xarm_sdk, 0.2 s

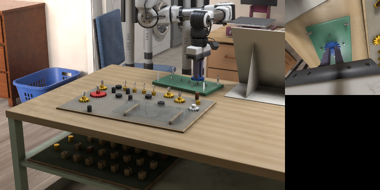R 580 336 61, 1 0 -100, 96 -29 1, 14. Base. Camera 2374 796 604, -88 -34 -32, -36 93 -1
arm.set_servo_cartesian([580.4, 335.9, 61.1, 179.7, 0.0, 73.2])
arm.set_gripper_position(111)
base.move(0.0, 0.0, 0.0)

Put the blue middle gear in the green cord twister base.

arm.set_servo_cartesian([579.7, 335.2, 55.1, 179.7, 0.0, 73.2])
arm.set_gripper_position(0)
base.move(-0.2, 0.3, 0.0)
